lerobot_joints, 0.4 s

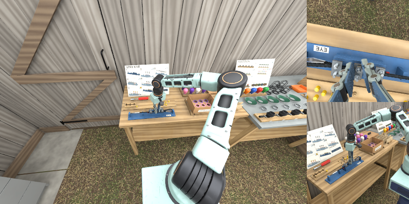R joints 46 71 75 107 -76 70 32, 509 36 82, 1 0 -100, -41 91 0, 18. Torso joints 438. Base. Camera -1 126 725, 68 -8 -73, -12 -99 0
{"j1.pos": 45.6, "j2.pos": 71.3, "j3.pos": 74.7, "j4.pos": 106.7, "j5.pos": -75.9, "j6.pos": 70.3, "j7.pos": 31.9, "grip.pos": 13, "t1.pos": 438.2, "forward.pos": 0.0, "left.pos": 0.0, "turn_left.pos": 0.0}

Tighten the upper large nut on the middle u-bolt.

{"j1.pos": 46.0, "j2.pos": 73.5, "j3.pos": 75.9, "j4.pos": 106.1, "j5.pos": -77.8, "j6.pos": 72.3, "j7.pos": -0.6, "grip.pos": 13, "t1.pos": 438.6, "forward.pos": 0.0, "left.pos": 0.0, "turn_left.pos": 0.0}
